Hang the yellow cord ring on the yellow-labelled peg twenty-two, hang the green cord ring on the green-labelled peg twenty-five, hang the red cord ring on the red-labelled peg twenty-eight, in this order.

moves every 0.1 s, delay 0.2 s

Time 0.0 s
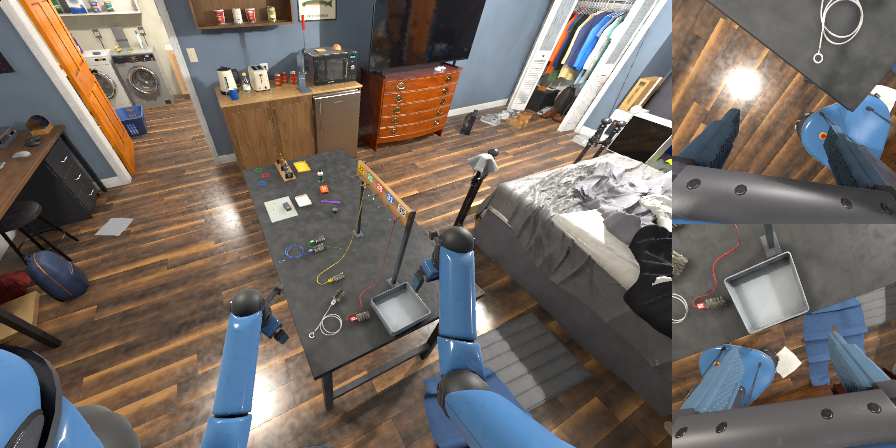C544 R571677359502599514596495526094e559648277 L448704336507598518577506436094e445661247

hold
B501504496
B503513486
B506524473
L497501501 B509536461
B512546451
R495499502 B514553443
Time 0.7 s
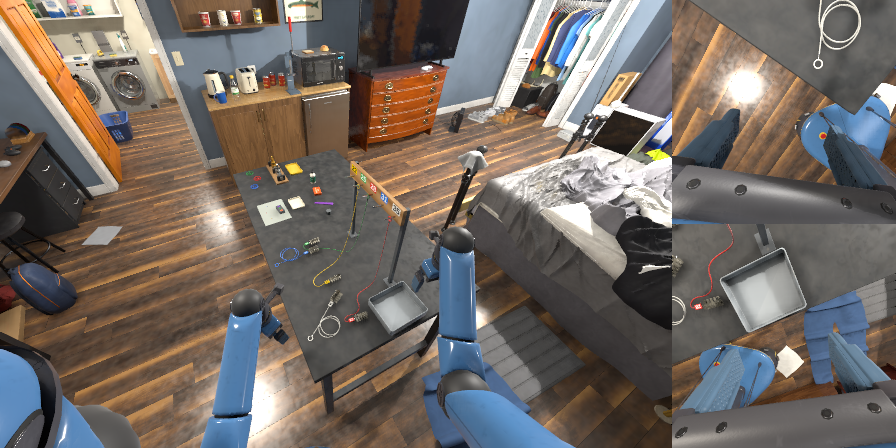C544 R570677359501599514596495526094e557648278 L447704336507598518577506436094e443661248

B516558437
B517560435
B517558435
B515555438
B513550445
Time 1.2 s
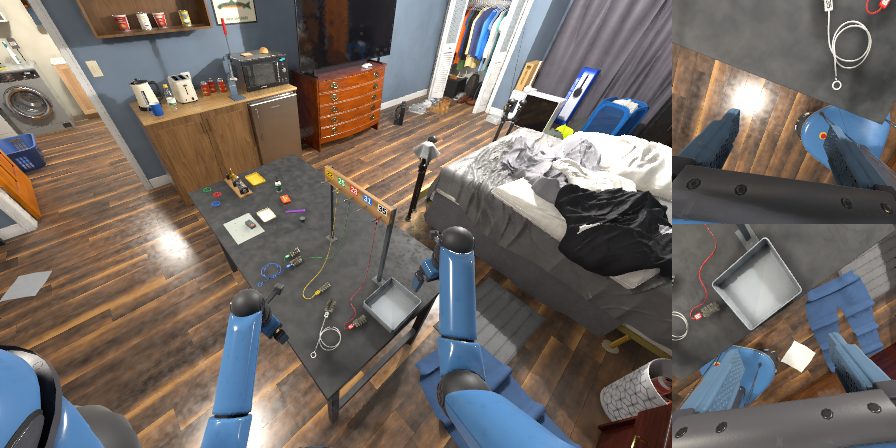C544 R571677359502599514596495526094e560648277 L449704336508598518577506436094e446661247

B511542454
B509532464
B505521476
B502509490
B500502498
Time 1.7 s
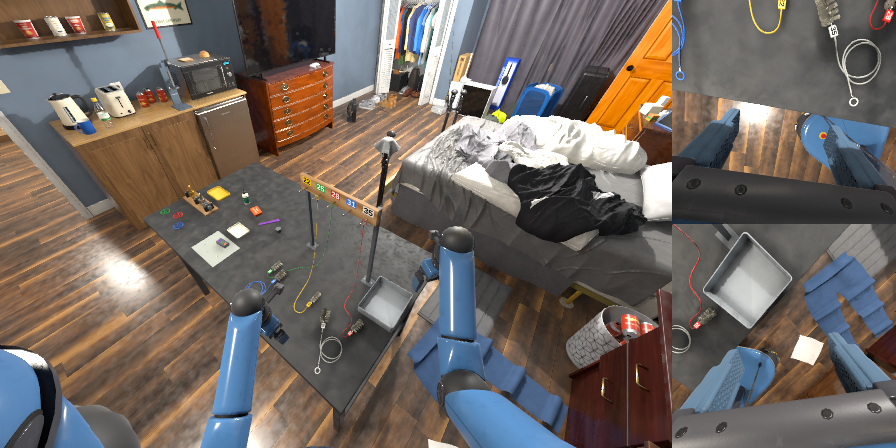C544 R571677359502599514596494526094e561648276 L449705336508598517577505436094e447661246

B500500499
B500502498
B500503497
B501504496
B501505496
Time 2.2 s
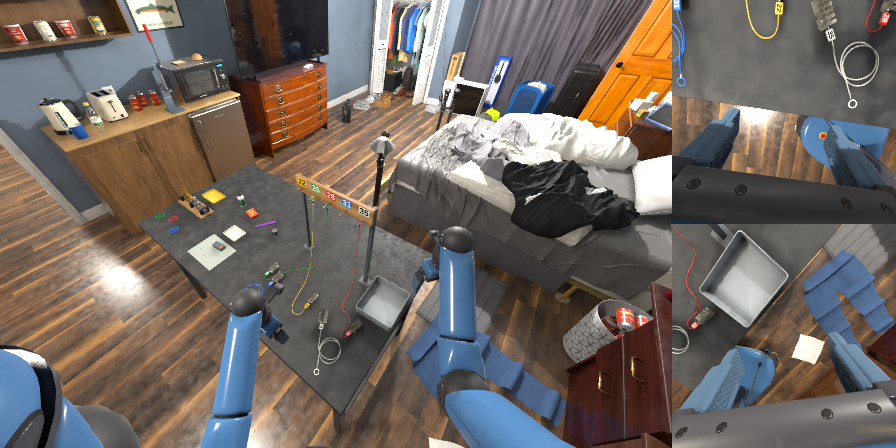C544 R570677359501599514596495526094e558648277 L448704336507598518577506436094e444661247

B501506495
B501506493
B502507492
B502508492
B502508491
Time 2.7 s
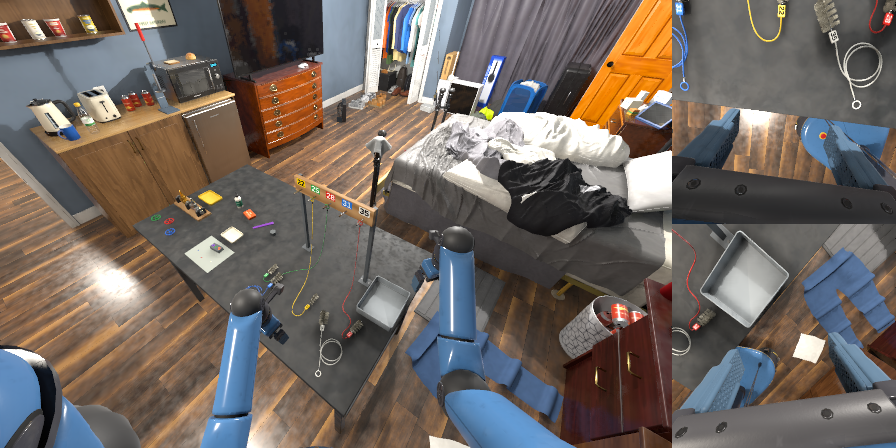C544 R571677359502599514596495526094e558648277 L448704336507598518577506436094e445661247

B502508491
B502509490
B502510490
B502510489
B502510489
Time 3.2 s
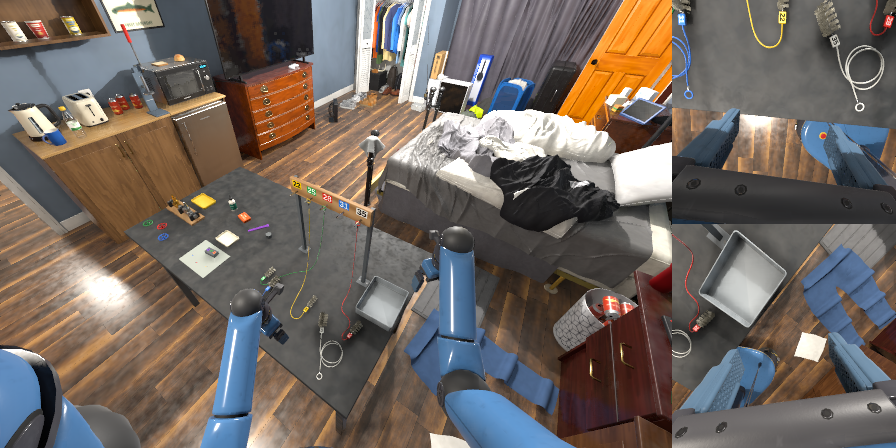C544 R571677359502599514596495526094e559648277 L448704336507598518577506436094e445661247

B502510489
B503510489
B503510489
B502510489
B502510489
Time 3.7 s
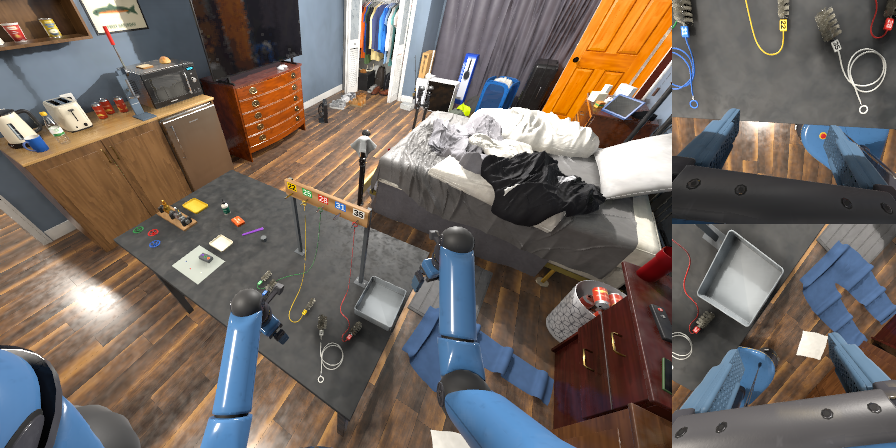C544 R571677359502599514596495526094e559648277 L448704336507598518577506436094e445661247

B502510489
B502510490
B502509490
B502509491
B502508491
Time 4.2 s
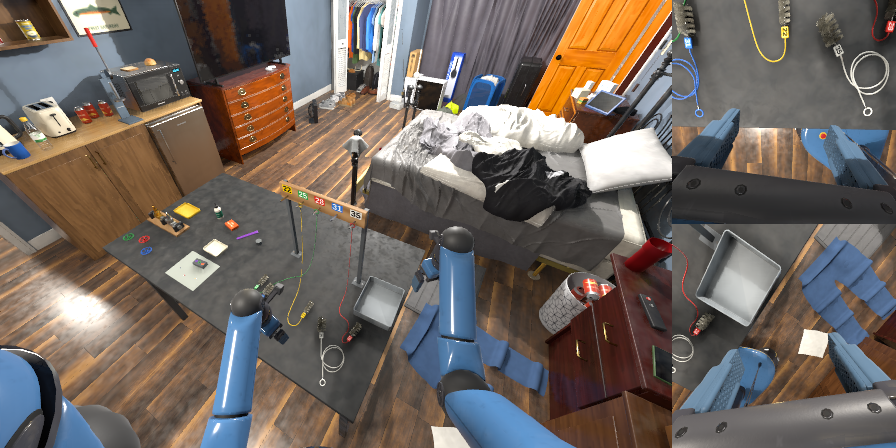C544 R571677359502599514596495526094e559648277 L448704336507598518577506436094e445661247

B502507492
B502507493
B501506493
B501505494
B501505495
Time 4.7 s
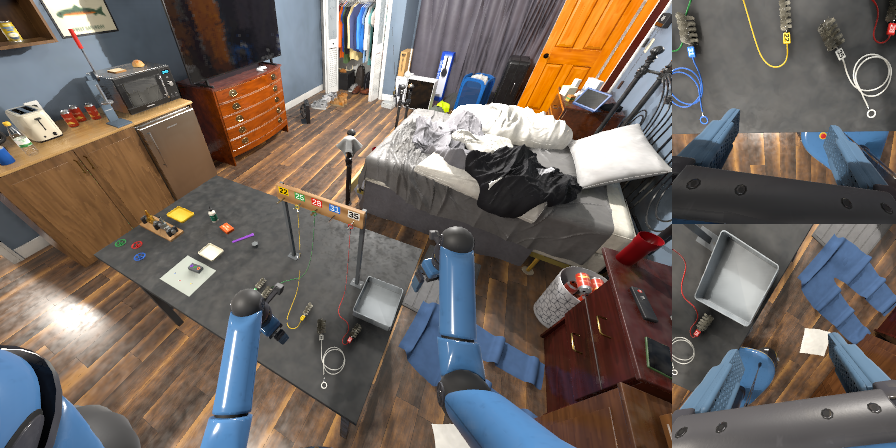C544 R571677359502599514596495526094e559648277 L448704336507598518577506436094e445661246

B501504496
B501503497
B500502498
hold
hold
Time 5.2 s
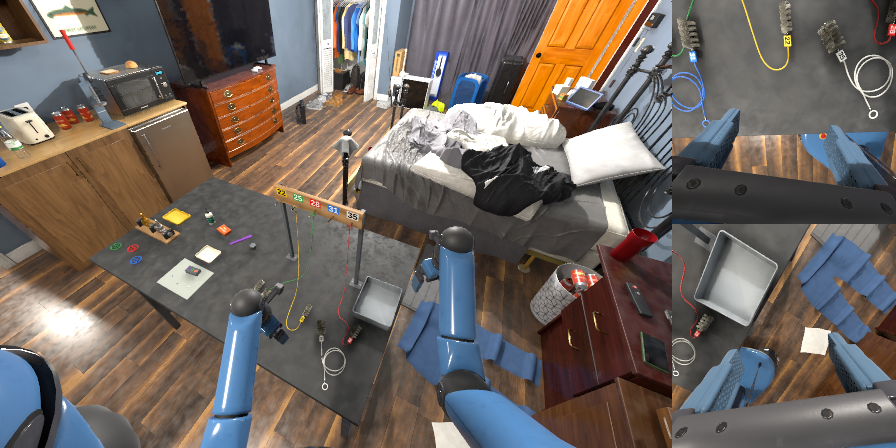C544 R571677359502599514596495526094e559648277 L448704336507598518577506436094e445661246

hold
hold
hold
hold
hold
hold
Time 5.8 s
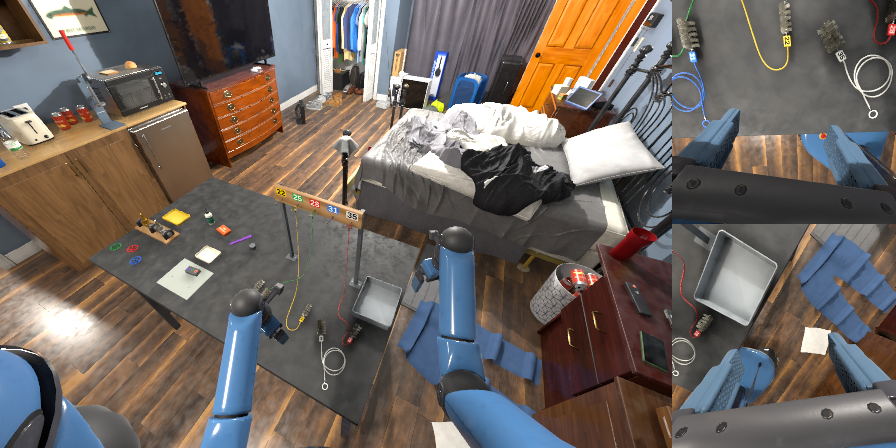C544 R571677359502599514596495526094e559648277 L448704336507598518577506436094e445661247

hold
hold
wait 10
L500495503502506500500
L499491506504512501493
L498486510505518502500
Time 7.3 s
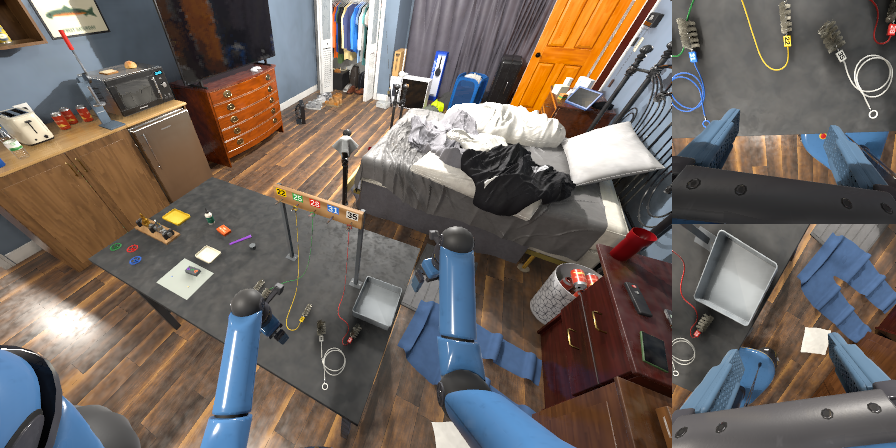C544 R571677359502599514596495526094e559648277 L448704336508598518576506435094e445661247

L499482514507524502487
L499479517509529503500
L499477519511531505485
L499477520512532505500
L499477521512532506494
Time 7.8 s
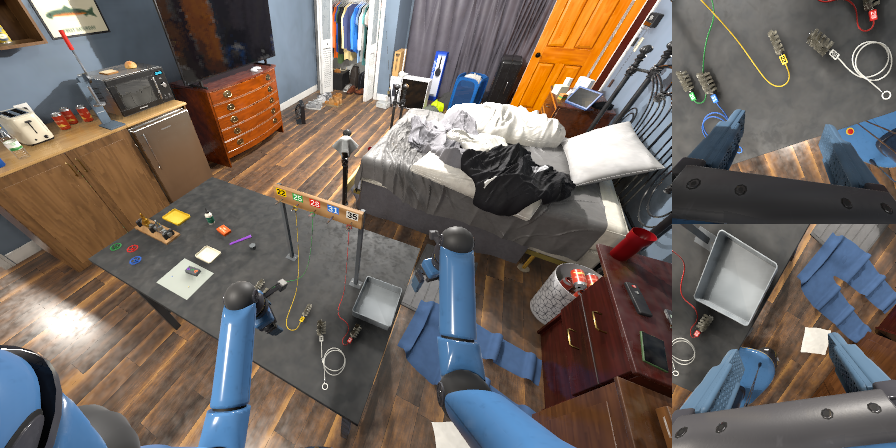C544 R571677359502599514596495526094e559648277 L448695343513596526540519411076e445660251

L499478521513531507500
L500478522513530508494
L501479522513530509500
L501480523514530510495
L501480523515529510500
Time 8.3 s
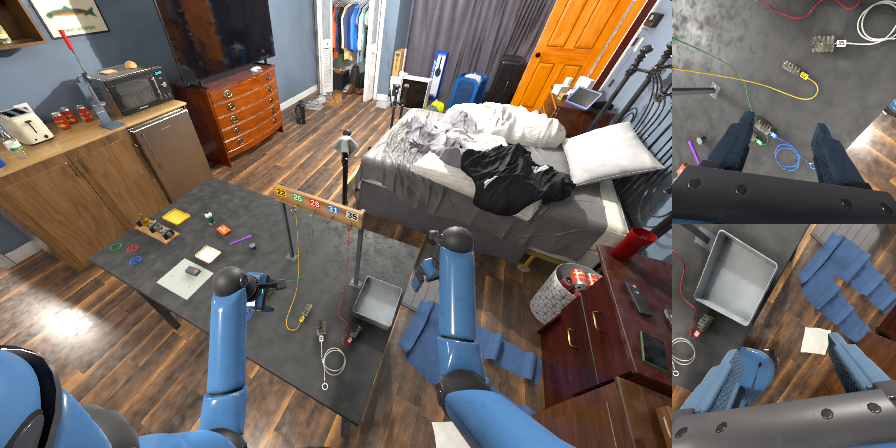C544 R571677359502599514596495526094e559648277 L448682355521590539480543412064e443660259

L501480524515529511494
L501480525516528512500
L502481525516527513494
L502482525516527514500
L503481526517527514497
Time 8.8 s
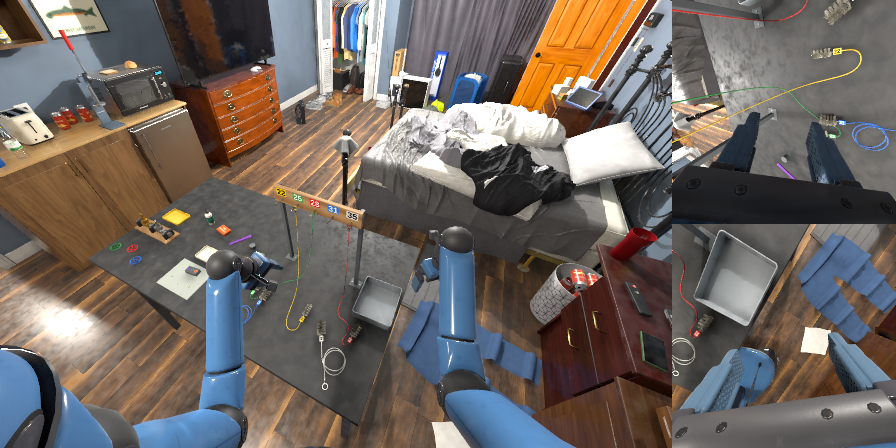C544 R571677359502599514596495526094e559648277 L448672369528582551430553452047e442658268

L503482527518526515500
L503483527518525516500
L503483528518524517500
L503483528518523517500
L504485526517520516500
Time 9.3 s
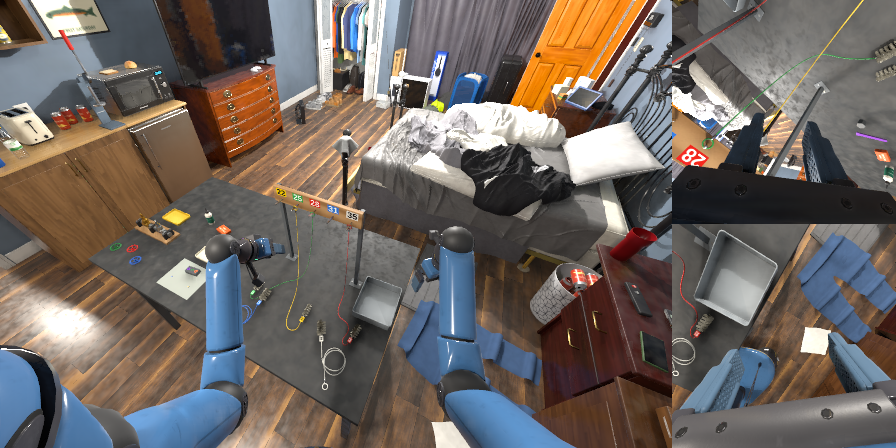C544 R571677359502599514596495526094e559648277 L450662384534572561407535510044e440654278

L503488522515517514500
L502491516511512511500
L502494511508508507500
L501496506505504504500
hold
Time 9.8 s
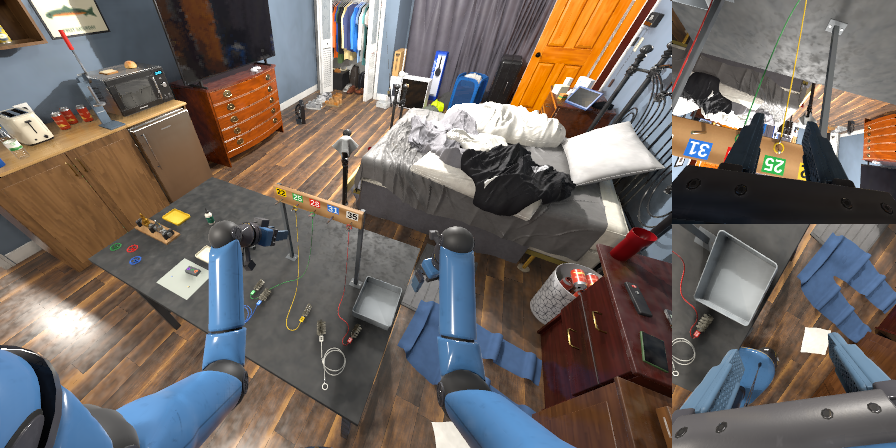C544 R571677359502599514596495526094e559648277 L452655396537564568411503545044e440652284

L500499499500500500500
hold
L501500501
L503500509
L507499518
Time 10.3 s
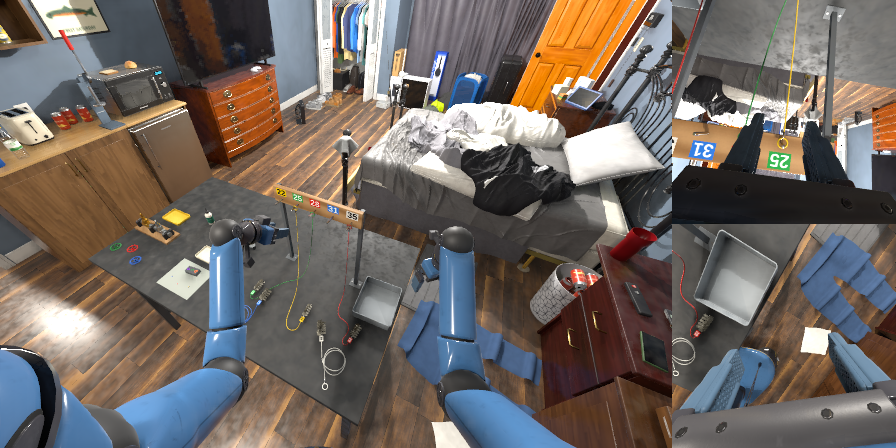C544 R571677359502599514596495526094e559648277 L452655397537563569412500548044e440651285

L510498526500499500500
L511498530
L513498532500499500500
L513499530
L511499524
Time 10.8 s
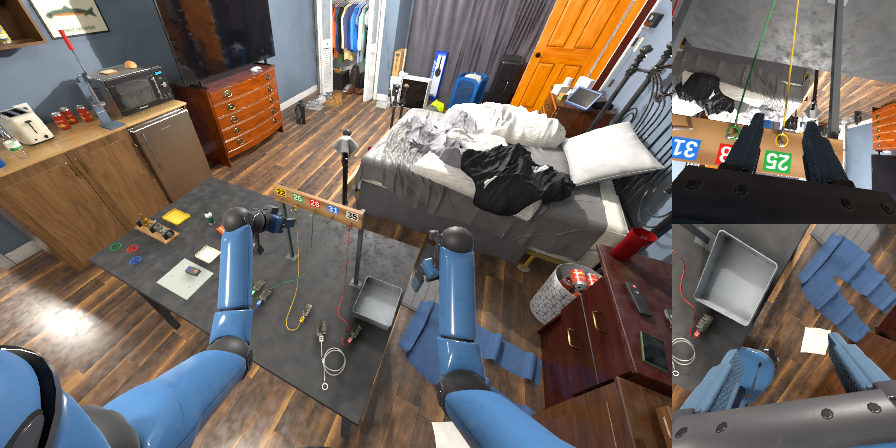C544 R571677359502599514596495526094e559648277 L457654412536563569412500547044e441645296

L509499519
L507499513
L505499509
hold
hold
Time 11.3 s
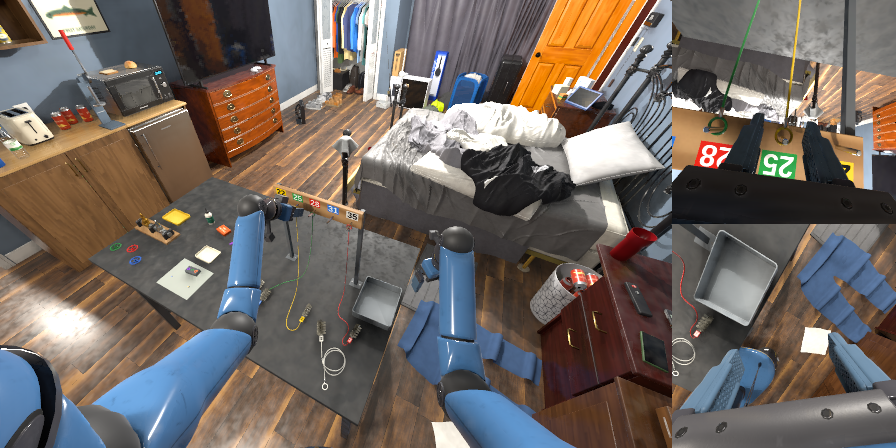C544 R571677359502599514596495526094e559648277 L462654422536563569411500546044e443639304

L500500500501499500470
hold
L500499499500500500500
hold
hold
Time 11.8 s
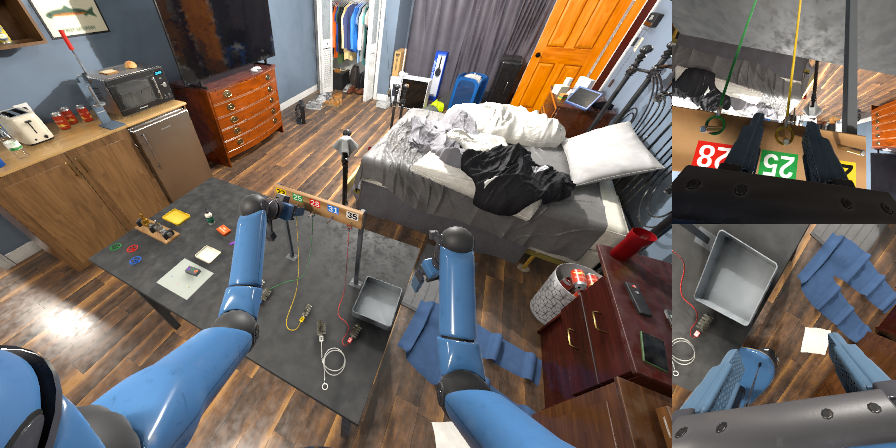C544 R571677359502599514596495526094e559648277 L463654422536562570411500546043e444639304

hold
L500500500
hold
hold
hold
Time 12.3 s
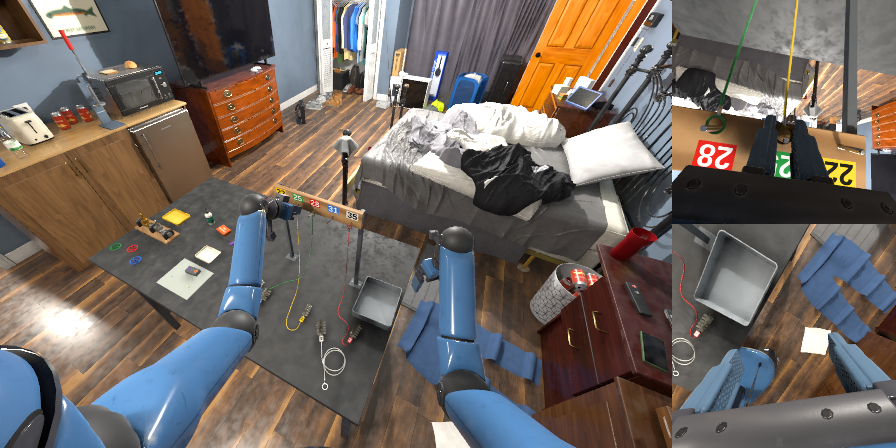C544 R571677359502599514596495526094e559648277 L462654422536562570411500546019e443639304

L499498498
L498496496
L495496491
L492496485
L490496481
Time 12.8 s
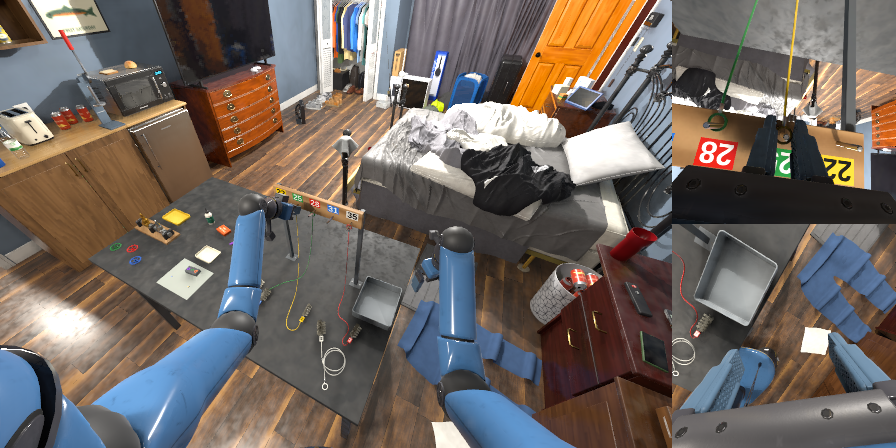C544 R571677359502599514596495526094e559648277 L461653420536562569411500546019e443640303

L488497479
L482497485
L476499494
L471500505500500499500
L469500514
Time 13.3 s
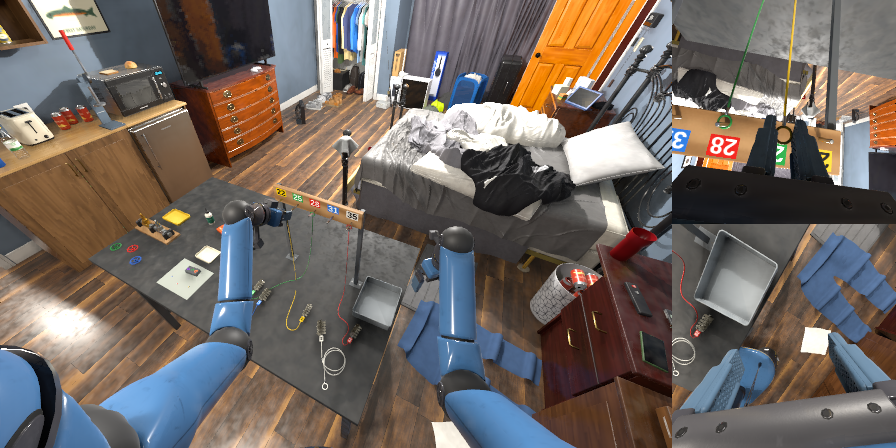C544 R571677359502599514596495526094e559648277 L452651412536562570411500546019e439644297

L476500519
L485500518
L493499510
L498498502501500500500
L501499499
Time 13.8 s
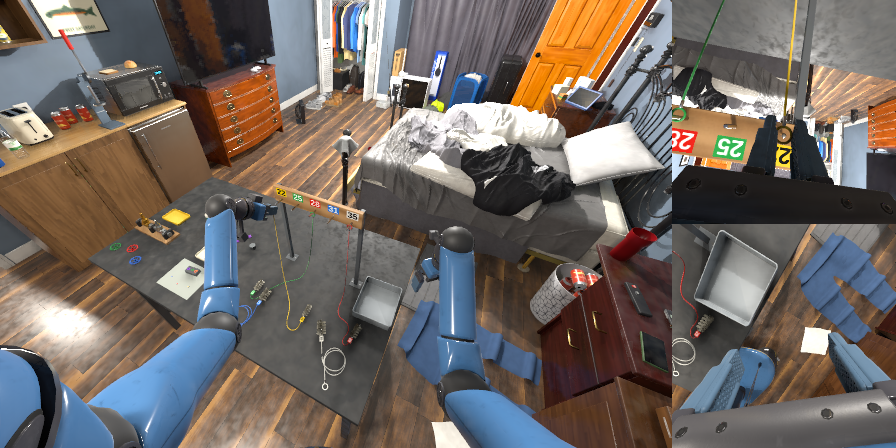C544 R571677359502599514596495526094e559648277 L442652420536562570411500546019e434639303

hold
hold
hold
hold
L502500506
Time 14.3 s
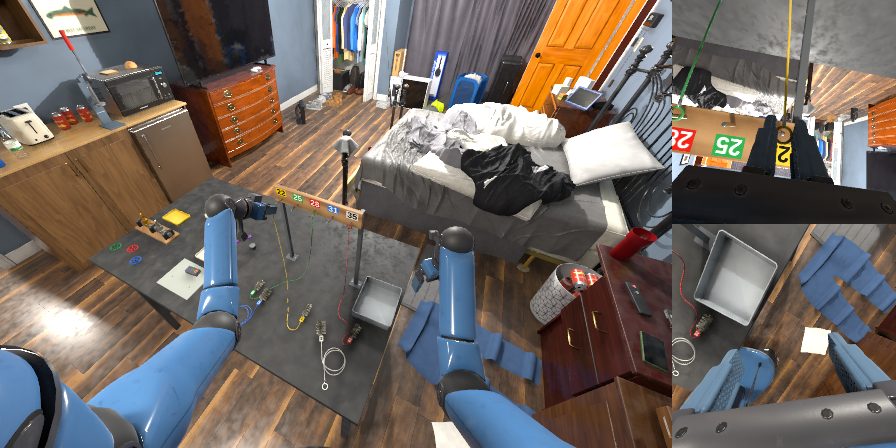C544 R571677359502599514596495526094e559648277 L442651420536561570411500546019e434639303

L505501511
L507501513
L507502514
L507502515
L507502513
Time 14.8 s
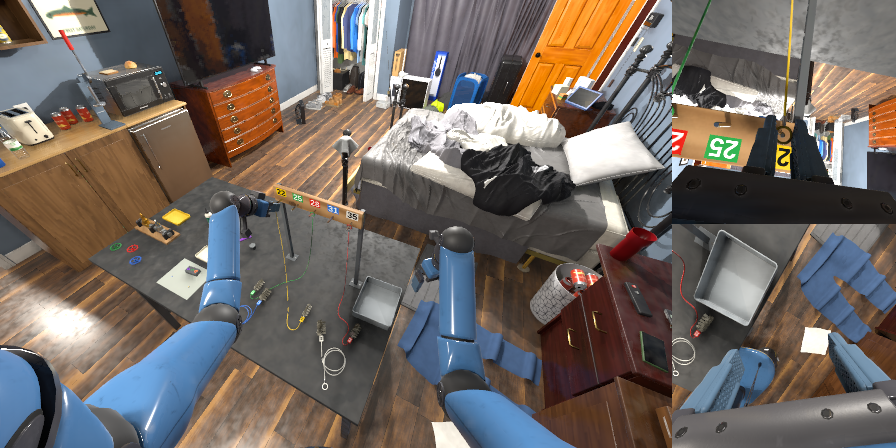C544 R571677359502599514596495526094e559648277 L444652426537561570411500546019e435635308

L505502509
L503503505500500500525
hold
hold
hold
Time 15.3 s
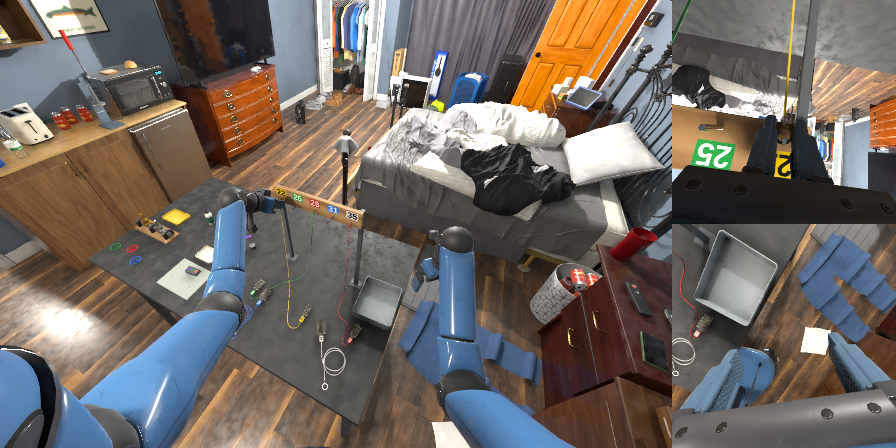C544 R571677359502599514596495526094e559648277 L447654430537561570411500546019e436632311

hold
hold
hold
hold
L497500493
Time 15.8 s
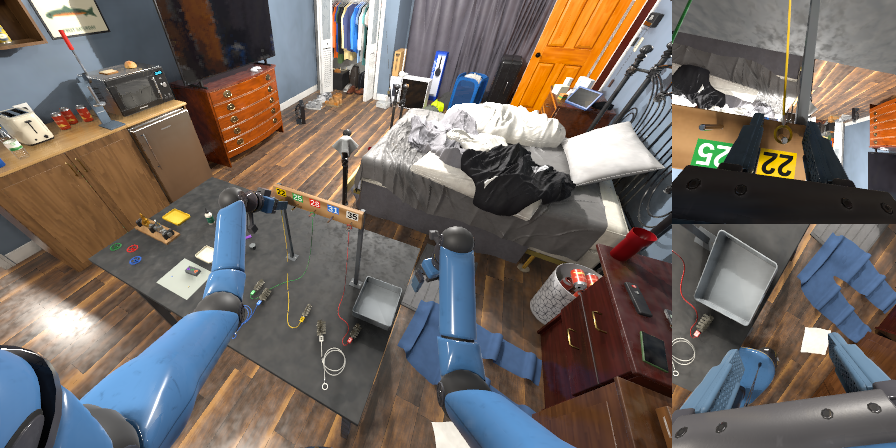C544 R571677359502599514596495526094e559648277 L447654430537561570411500546044e436632311

L493500486
L489499479
L489499475
L497500474
L509500476
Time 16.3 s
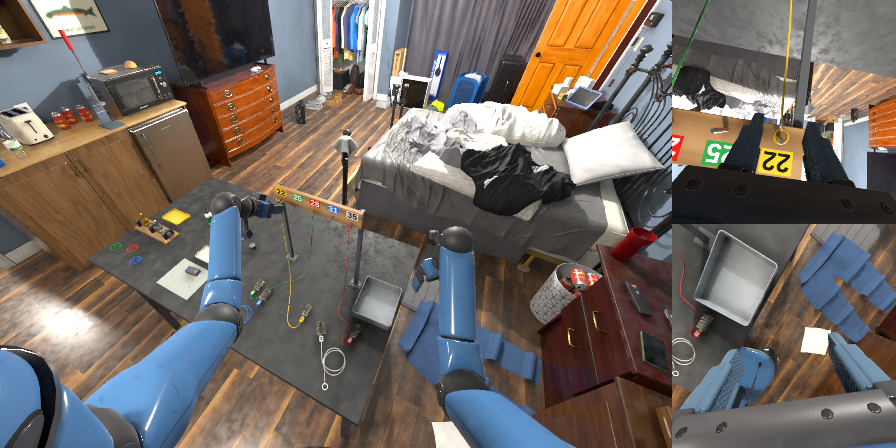C544 R571677359502599514596495526094e559648277 L443654422536561570411500546044e435638304

L521500477
L530500478499500501500
L534500480
L535500482
L535501484499500500500
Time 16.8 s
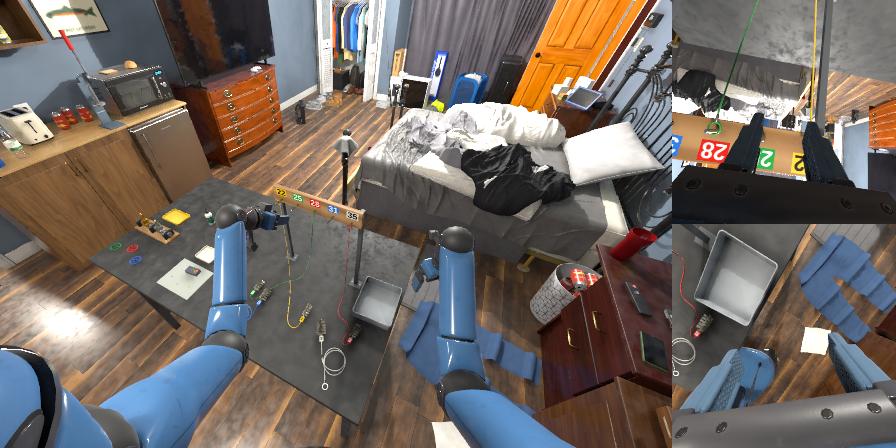C544 R571677359502599514596495526094e559648277 L454654409536562570411500546044e440646294

L535500487
L531500494
L524500500
L513500501
hold
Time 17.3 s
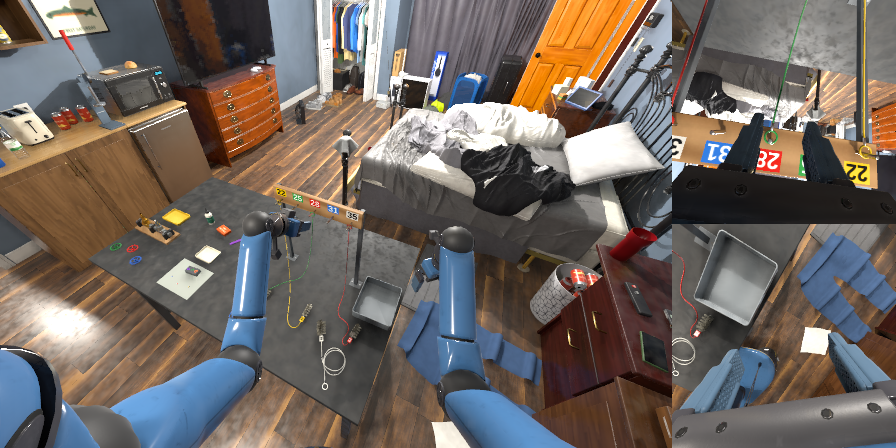C544 R571677359502599514596495526094e559648277 L472654404536563569411500546044e447649290

hold
hold
hold
L505500508
L509500516
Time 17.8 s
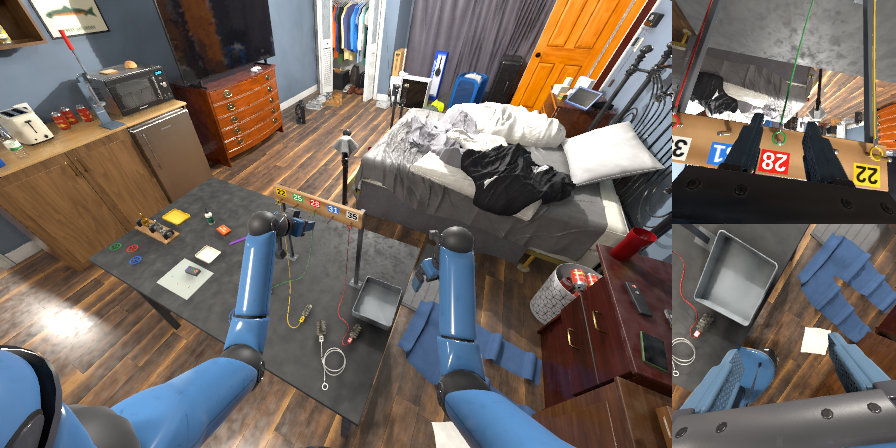C544 R571677359502599514596495526094e559648277 L472654404536563569411500546044e448649290

L510499519
L509500517
L507499514
L505499509
L502499504
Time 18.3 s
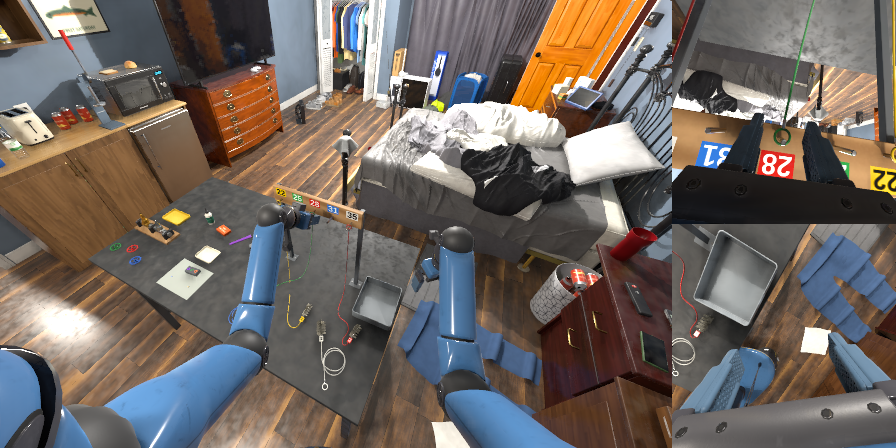C544 R571677359502599514596495526094e559648277 L477654413536563569411500546044e449644297

hold
hold
L500499500500500500470
L500500500
hold
hold
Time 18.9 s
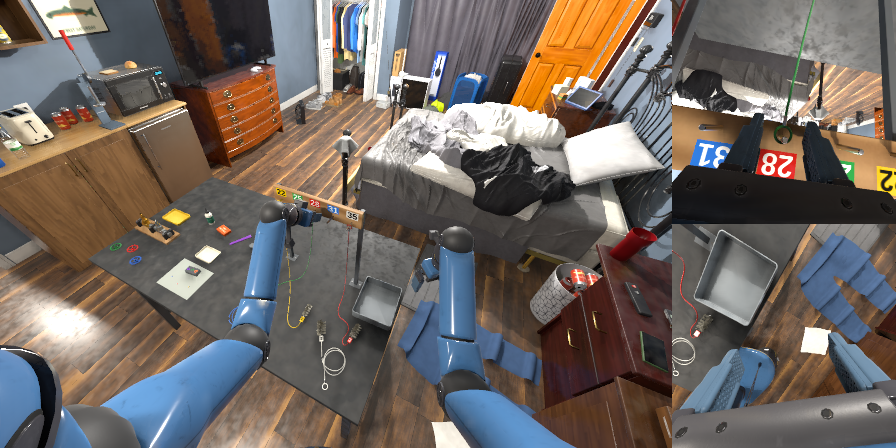C544 R571677359502599514596495526094e559648277 L478654414536563569411500546044e450643298

hold
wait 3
L500499500500500500494
hold
hold
hold
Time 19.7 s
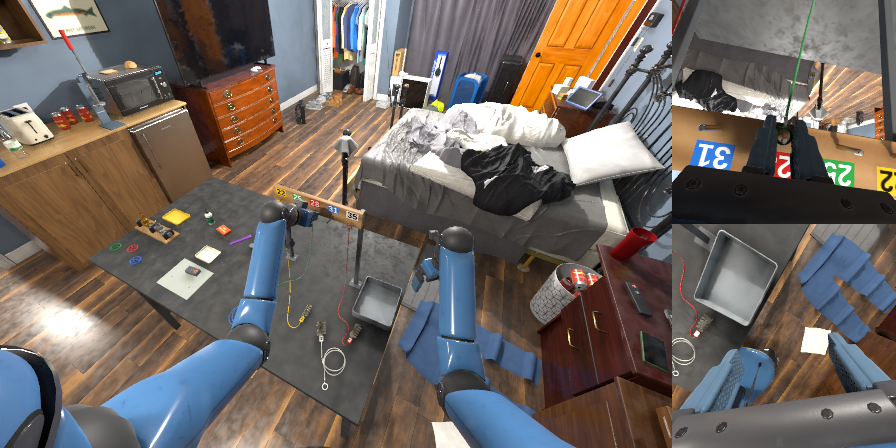C544 R571677359502599514596495526094e559648277 L478654414536563569411500546019e450643298

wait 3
L500498498
L498496496
L495496491
L493496485
L490497479
L487496478
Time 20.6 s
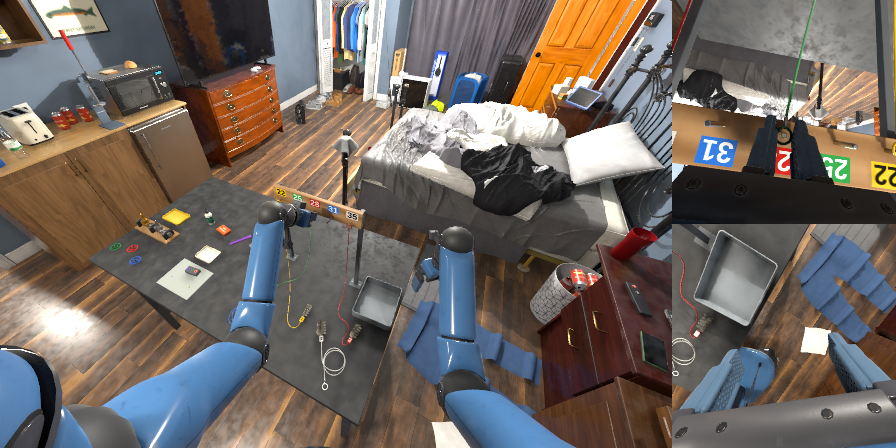C544 R571677359502599514596495526094e559648277 L476652410536563569411500546019e449645295

L482498484
L476499494
L470500506
L469500514
L476500518
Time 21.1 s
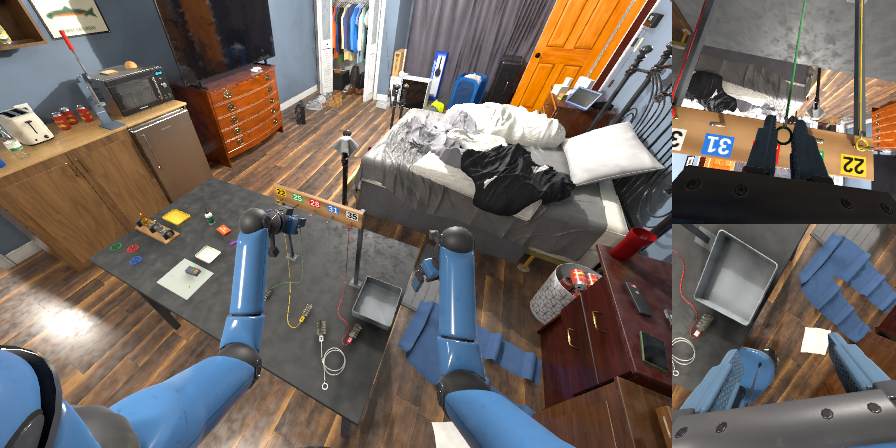C544 R571677359502599514596495526094e559648277 L464651405536563569411500546019e444648292

L485500518
L493499511501499500500
hold
hold
hold
